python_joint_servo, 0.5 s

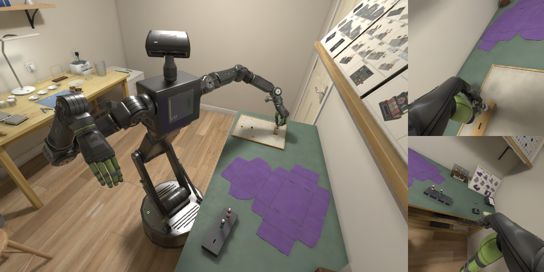R joints -26 68 82 129 93 -110 18, 255 -439 342, 0 0 -100, 100 0 0, 96, tips 15 -12 123, 21 106 124, 4 106 125, -13 107 122, -28 104 102. L joints 35 93 -62 61 143 -46 -67, 361 674 90, 0 0 -100, -98 20 0, 2, tips 15 -39 123, 23 -54 124, 5 -57 124, -9 -40 61, -21 -40 55. Torso joints 450. Base. Camera 766 -572 835, -53 60 -60, 72 69 6
right.servo_j([-0.450, 1.183, 1.436, 2.248, 1.629, -1.921, 0.313])
right.gripper.move(0.096)
right.move_thumb(0.015, -0.012, 0.123)
right.move_index(0.021, 0.106, 0.124)
right.move_middle(0.004, 0.106, 0.125)
right.move_ring(-0.013, 0.107, 0.122)
right.move_little(-0.028, 0.104, 0.102)
left.servo_j([0.611, 1.621, -1.091, 1.060, 2.502, -0.808, -1.170])
left.gripper.move(0.002)
left.move_thumb(0.015, -0.039, 0.123)
left.move_index(0.023, -0.054, 0.124)
left.move_middle(0.005, -0.057, 0.124)
left.move_ring(-0.009, -0.040, 0.061)
left.move_little(-0.021, -0.040, 0.055)
torso.move(0.450)
base.move(0.000, 0.000, 0.000)

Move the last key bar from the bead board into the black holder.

left.servo_j([0.624, 1.651, -1.060, 1.083, 2.461, -0.839, -1.124])
left.gripper.move(0.000)
left.move_thumb(0.016, -0.054, 0.117)
left.move_index(0.022, -0.048, 0.122)
left.move_middle(0.005, -0.049, 0.121)
left.move_ring(-0.010, -0.041, 0.057)
left.move_little(-0.021, -0.040, 0.053)
